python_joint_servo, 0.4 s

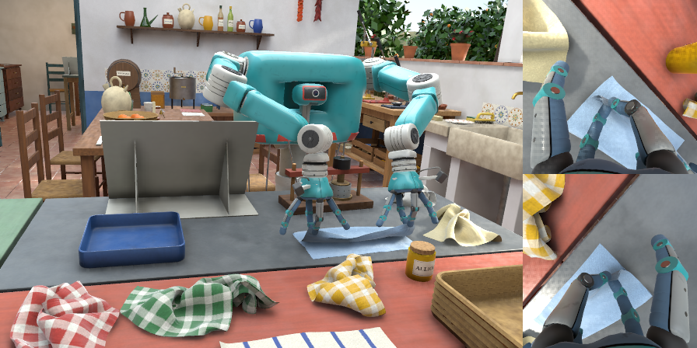R joints 82 35 -92 62 -91 63 50, 603 -196 53, 16 -2 -99, -98 8 -16, 0, tips 0 -6 123, 75 0 122, 0 6 124, -84 0 118. L joints 86 18 -96 56 -100 56 58, 617 60 56, 36 -2 -93, 93 -8 36, 0, tips 0 6 124, 75 0 122, 0 -6 124, -81 0 120. Torso joints 477. Base. Camera 1489 -644 452, -91 32 -26, 32 95 4
right.servo_j([1.425, 0.603, -1.609, 1.083, -1.583, 1.106, 0.873])
right.gripper.move(0.000)
right.move_thumb(0.000, -0.006, 0.123)
right.move_index(0.075, 0.000, 0.122)
right.move_middle(0.000, 0.006, 0.124)
right.move_ring(-0.084, 0.000, 0.118)
left.servo_j([1.502, 0.318, -1.672, 0.982, -1.740, 0.982, 1.007])
left.gripper.move(0.000)
left.move_thumb(0.000, 0.006, 0.124)
left.move_index(0.075, 0.000, 0.122)
left.move_middle(0.000, -0.006, 0.124)
left.move_ring(-0.081, 0.000, 0.120)
torso.move(0.477)
base.move(0.000, 0.000, 0.000)

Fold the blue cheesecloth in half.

right.servo_j([1.419, 0.594, -1.610, 1.066, -1.587, 1.098, 0.866])
right.move_thumb(0.000, 0.023, 0.098)
right.move_middle(0.000, -0.034, 0.082)
right.move_ring(-0.085, 0.000, 0.118)
left.servo_j([1.497, 0.309, -1.674, 0.965, -1.745, 0.974, 1.004])
left.move_thumb(0.000, -0.026, 0.097)
left.move_middle(0.000, 0.034, 0.082)
left.move_ring(-0.085, 0.000, 0.117)
